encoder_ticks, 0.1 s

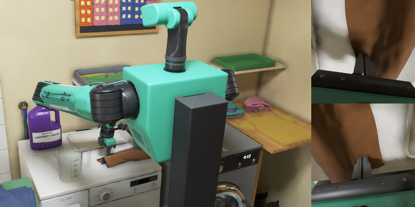R joints 56 29 -86 92 60 -78 -26, 544 -110 17, 0 1 -100, 100 0 0, 2. L joints 79 18 -119 90 76 -58 -12, 535 58 16, 1 0 -100, -100 2 -1, 3. Torso joints 801. Base. Camera -1005 691 991, 80 -47 -38, -49 -87 5
2683,2383,1073,3091,2729,1163,1755,2,2945,2256,691,3076,2913,1392,1910,3,801,0,0,2048

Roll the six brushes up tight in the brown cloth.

2682,2383,1073,3089,2728,1164,1755,6,2945,2256,691,3076,2913,1392,1910,7,801,0,0,2048
